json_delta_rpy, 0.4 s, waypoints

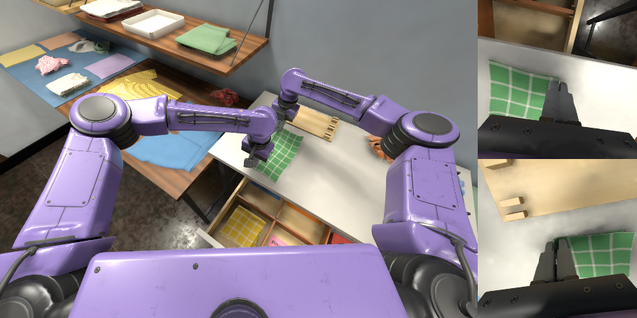R 596 -192 134, 0 0 -100, -57 -82 0, 8. L 422 -72 135, 0 0 -100, 57 82 0, 3. Base. Camera 119 -2 649, 53 -2 -85, -3 -100 0

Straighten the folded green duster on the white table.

{"right": {"position": {"x": 5.9, "y": 7.8, "z": -0.3}, "rotation": {"roll": 0.1, "pitch": -0.1, "yaw": -0.1}, "grip": 0.42}, "left": {"position": {"x": 6.2, "y": 7.9, "z": -0.2}, "rotation": {"roll": -0.2, "pitch": 0.1, "yaw": -0.4}, "grip": 0.34}, "base": {"forward": 0.8, "left": 0.0, "turn_left": 0.0}}
